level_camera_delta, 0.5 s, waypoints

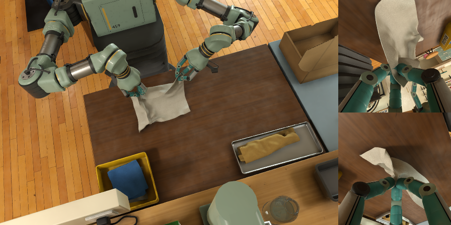R -194 982 542, 21 98 -2, 79 -16 60, 3, tips 0 -9 146, 6 7 146, -6 8 146. L -31 992 621, -66 72 -21, 31 0 -95, 0, tips 0 12 147, 6 -1 149, -4 0 148. Base. Camera 1953, -7 91 42, 100 7 0

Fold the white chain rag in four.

R483533533508500503497t500512492i496494497m504493497 L482533533500505499534t500476486i467517471m532516473 B500500500
